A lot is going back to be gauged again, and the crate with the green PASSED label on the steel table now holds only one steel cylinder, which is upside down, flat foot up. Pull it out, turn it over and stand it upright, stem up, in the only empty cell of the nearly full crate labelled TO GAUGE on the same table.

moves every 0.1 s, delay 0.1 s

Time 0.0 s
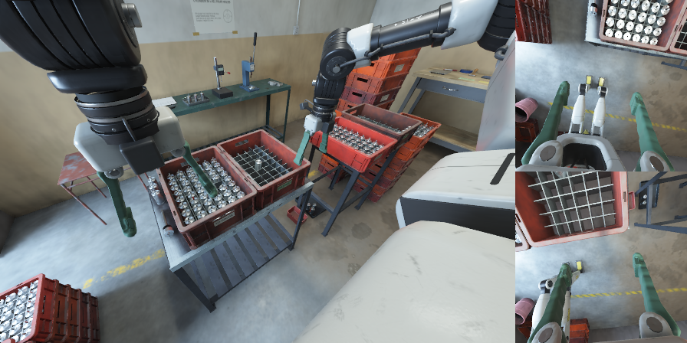C542 R549603383500600500582500557124e602497340 L461568298500600500582500557124e413476243

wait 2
R501499501
R502499501
R504498501501501500500
R505497502
R506496503501501501500
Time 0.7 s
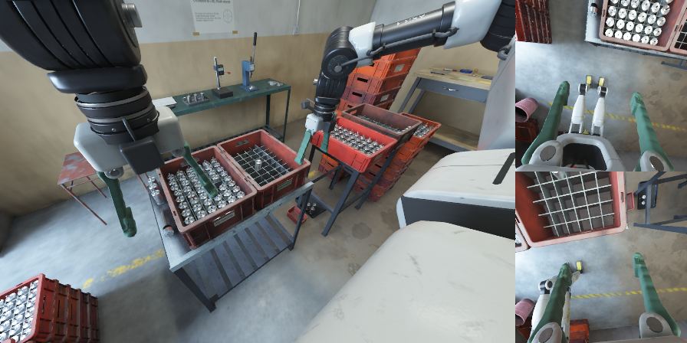C542 R550603384500600501583500556124e603497340 L461568298500600500582500557124e413476243

R507496503501502501500
R509496503501502501500e507497494
R511495503501502501500e508496493
R511493504502502501500e510498493
R512494504502503501500e511499493
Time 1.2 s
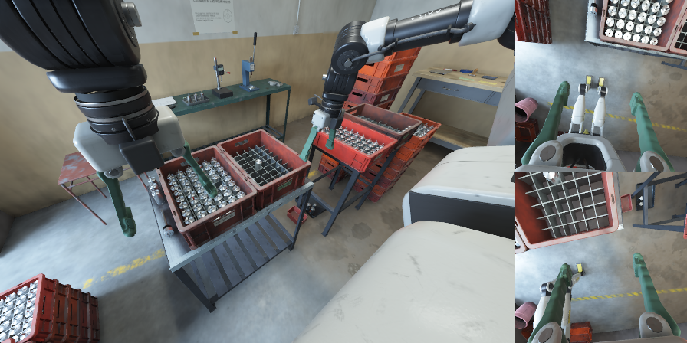C542 R555600386498600503585500553124e607497337 L461568298500600500582500557124e413476243

R513495503502503501500e512499492
R513494504502503501500e513500492
R514494503502503502500e514501491
R515494503502503502500e515501490
R516494502502503502500e515503490
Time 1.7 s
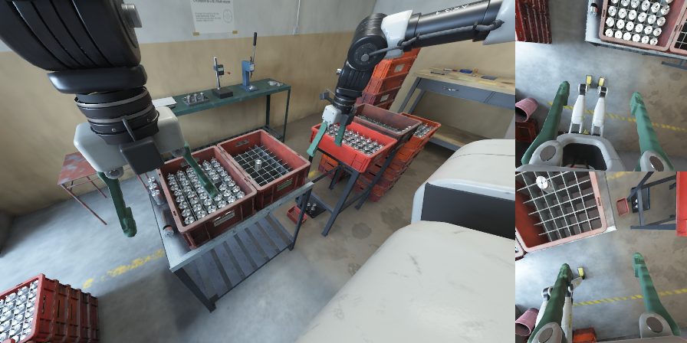C542 R562597388495600507587501548124e614497332 L461568298500600500582500557124e413476243

R515495502502503502500e515503490
R515496502501504502500e515504490
R515497502501504503500e515505490
R514498501501503503500e517507489
R513498500502503503500e516508490
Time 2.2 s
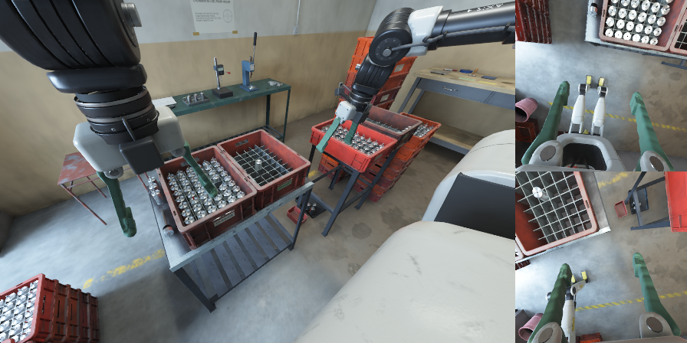C542 R571594389490599510590505543124e623499327 L461568298500600500582500557124e413476243

R512499499502503503500e516509490
R511501499501502504500e516510490
R509502499501502504500
R507503499501502504500
R506504498500502504500
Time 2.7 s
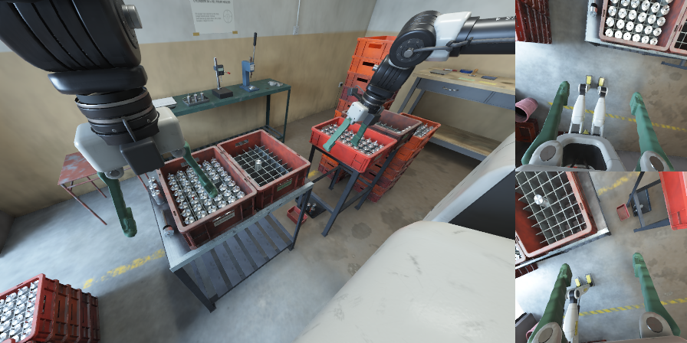C542 R577595388483598513592510539124e633505321 L461568298500600500582500557124e412476243

R504504498500502504500
R502505498501501505500
R499506497500500505500
R497506497500500505500
R495507498500500504500e508517497
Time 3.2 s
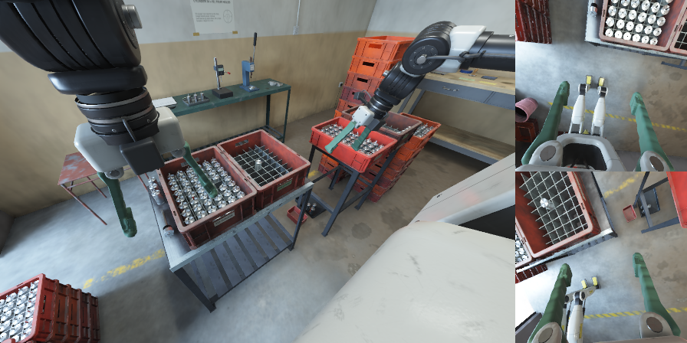C542 R578597387474596514591519537124e639514317 L461568298500600500582500557124e412476243

R492506498500499505500e507521499
R490506498500499505500e506521500
R489506499501498505500e504520501
R487506499501498504500e503519502
R485505498500498504500e502518503
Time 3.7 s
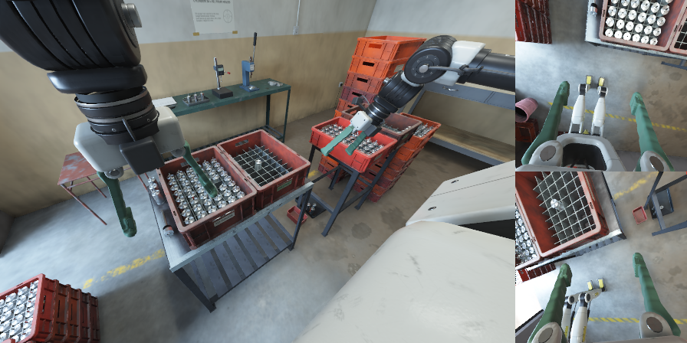C542 R573601386465593514588527539124e643525317 L461568298500600500582500557124e413476243

R483504499500497504500e501516504
R482504499501496504500e500515504
R481503499501496504500e499515505
R480501500501496504500e497515507
R480501500501496504500e496514508
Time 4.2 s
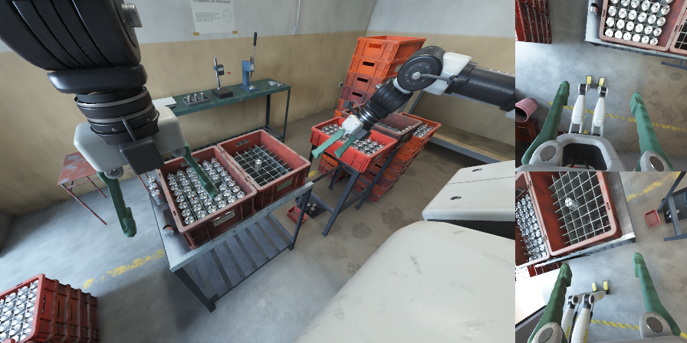C542 R563603385457589513583533545124e643534319 L461568298500600500582500557124e413476243

R479500499501496503500
R479498499501496503500
R479499499501495503500
R479498500502495502500
R480497500502496502500
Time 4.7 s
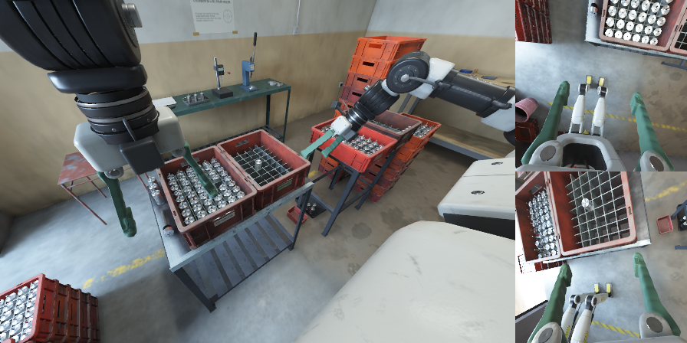C542 R551602385451587511577537553124e640540324 L461568298500600500582500557124e413476243

R481496499502496502500e494504507 Le500500500
R482495499502495502500e494502507
R481494499502495502500e493502510
R482496499502496501500e492504508
R484496499502496501500e494502507
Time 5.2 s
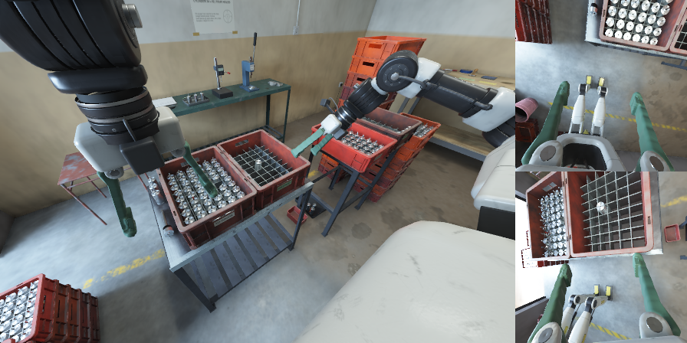C542 R541600385448585510571537560124e635543329 L461568298500600500582500557124e413476243

R486495499502496501500e494500507
R486494500502496501500e493501507
R488496499502497500500e494499507
R489496500502497500500
R490495500502497501500
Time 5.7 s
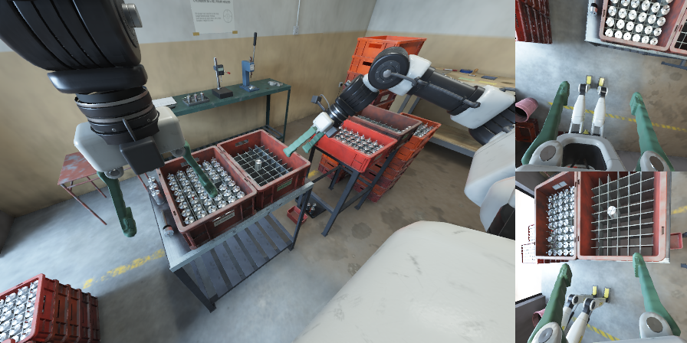C542 R533597384446584510566535566124e632544332 L461568298500600500582500557124e413476243

R492497499501498500500
R493497499501498500500
R493497500501498500500
R495497500
R496498500501499500500
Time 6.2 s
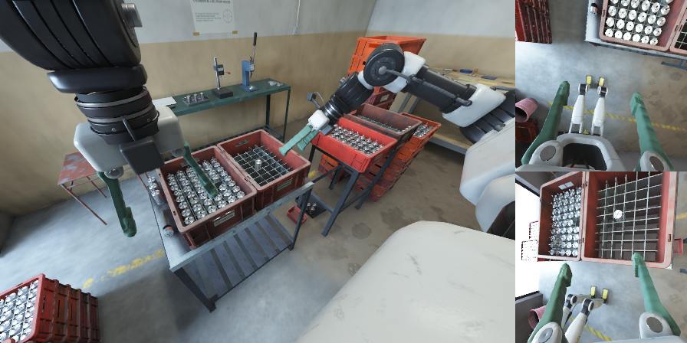C542 R529596384446583509563534570124e629544335 L461568298500600500582500557124e413476243

hold
R499499500
hold
hold
R499501501500500500460e500496501 L500500500500500499460
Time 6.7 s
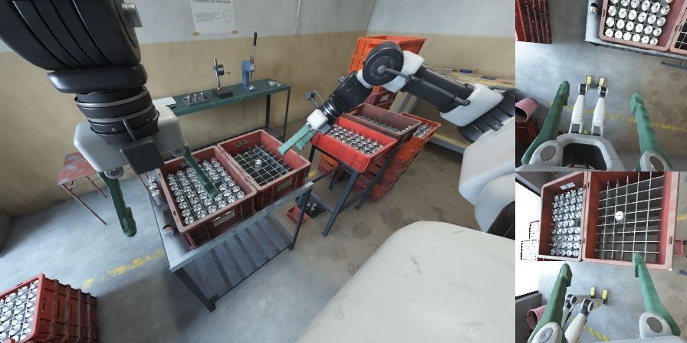C542 R528595384446583509563533571124e628544336 L461568298500600500582500557124e413476243

R496504504500501498460 L500501502499498497460
R492507510500502495460 L499502505499495494460
R484515519499503492460e469499524 L498505510498492490460
R477521527499503490460e459494528 L497507515498491487460
R473523532499504490460e452488530 L496508520498491487463
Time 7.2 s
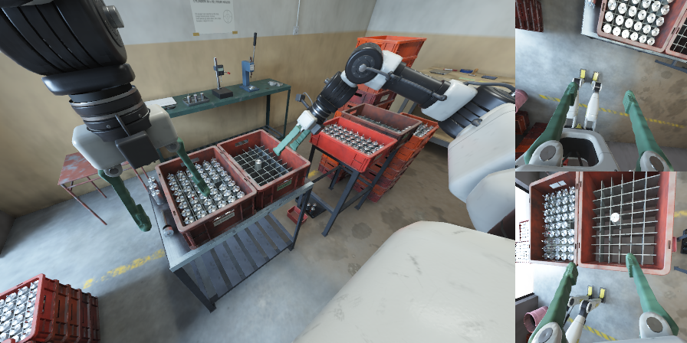C542 R523600390453588510567528568092e620543342 L461569301512599498576492564088e407480244

R472525533499504490473e448485527 L495509522498491487500
R473525534500504489500e443482524 L496511524498491487500
R472525534501504489500e440480519 L496510526498491487500
R473525533501504489500e436481515 L495511525498491487500
R474523532500504490500e432482510 L495508524498491487500
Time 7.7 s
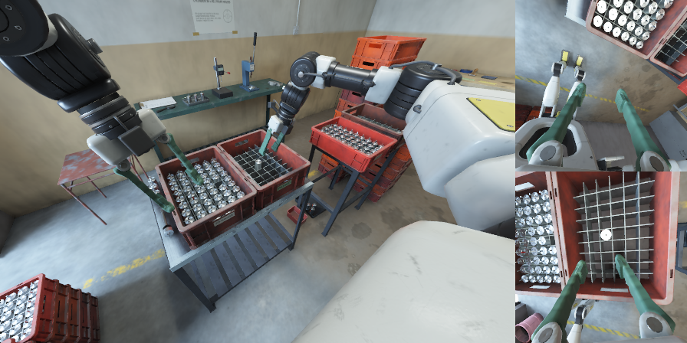C542 R508614408472595510576516563058e590536356 L459575314536593498560478577058e396495248

R480521527500504490500e434491506 L496509519498490487500
R483513523501504490500 L498505516499490488500
R490510513501504491500 L499504511499492489500
R495505506501503493500 L499502508499494491500
R499502502 L501501503499497495500
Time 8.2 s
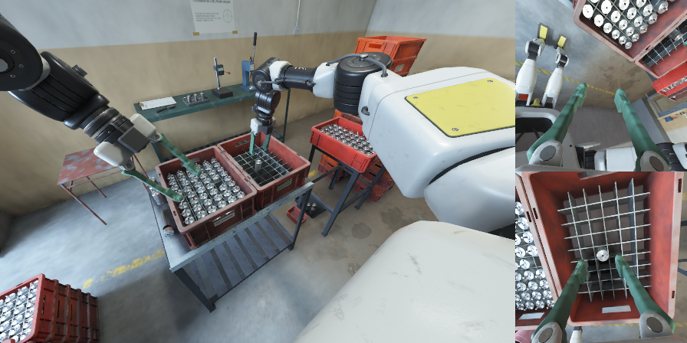C542 R499622420489599511582502558058e557531358 L457578323556583502541470586058e388508249

L501500501500499498500
hold
hold
R499507500
R499515500
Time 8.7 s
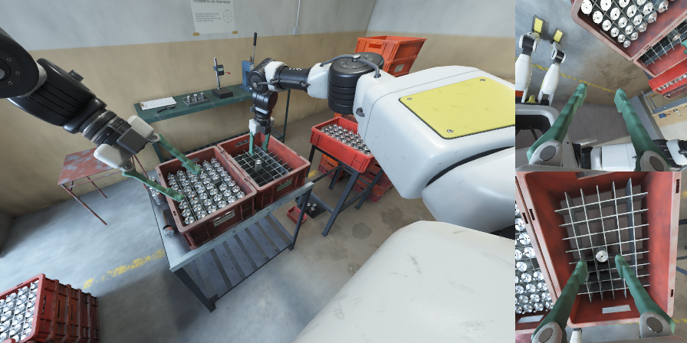C542 R499622420491599512582501557058e552531358 L457578323559581503538469587058e385511249

R499527500500500499500
R499535500
R498536500
R498531500
R499523500
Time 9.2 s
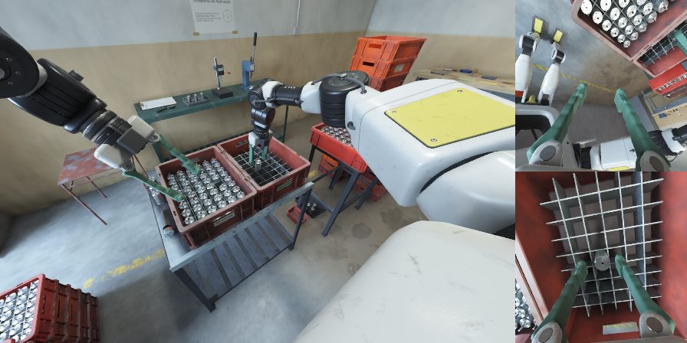C542 R498639420492599511582500557058e550540358 L457578323559581503538469587058e385511249

R500516500
R500508500
hold
R500500500
R500500500500501500460
R500500500500501500460
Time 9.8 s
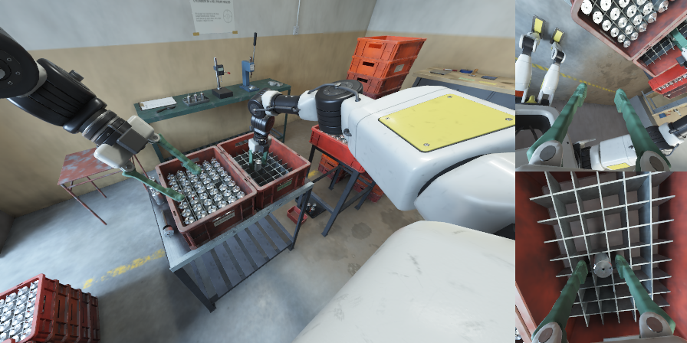C542 R498644420492599512582500557058e549545358 L457578323559581503538469587058e385511249

R500500500500500500460
R500500500500500500465
hold
hold
hold
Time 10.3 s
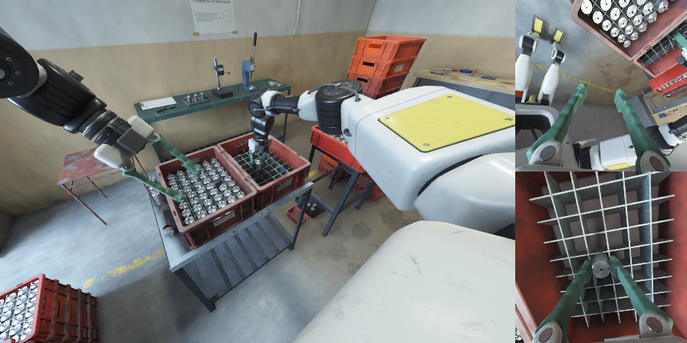C542 R498645420492599512583500556033e549545358 L457578323559581503538469587058e385511249

hold
R500493500 L500500502499497497500
R500486500 L500501505499494493500
R500476500 L499503508498493489500
R499466499e504479501 L498503510498491487500
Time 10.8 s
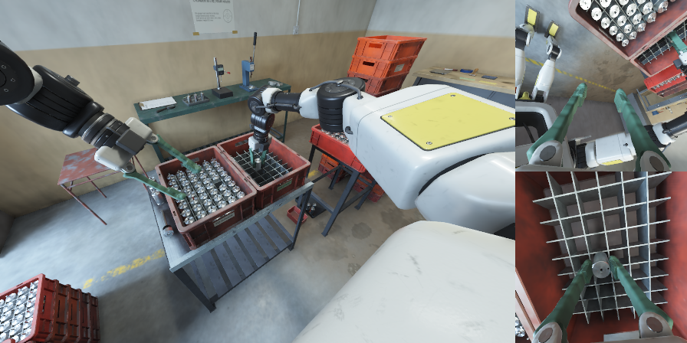C542 R498641420493599511583500556033e549544358 L457579325564577505531468589058e383514248

R500458499e503473500 L497505515498490487500
R500452500e501471499 L496506519498490487500
R499449500e499467497 L496507522498490486500
R499450498e497465494 L495510524498490486500
R495449496e495463492 L494508526498490486500
